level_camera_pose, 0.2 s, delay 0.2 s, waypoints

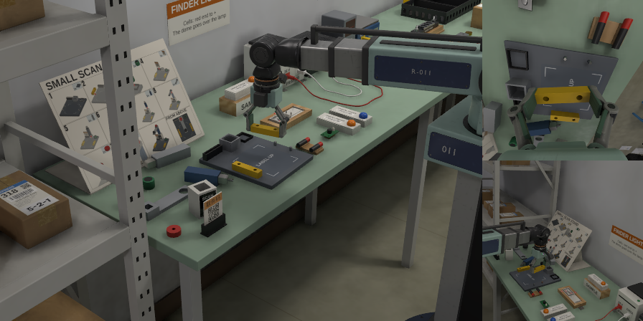R 59 848 1685, 0 100 0, 90 0 -44, 83. Base. Camera 926, -1 49 87, 100 1 0
R515712671500600500590500456083 B500500500

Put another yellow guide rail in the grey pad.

R527719676500600500580500441074
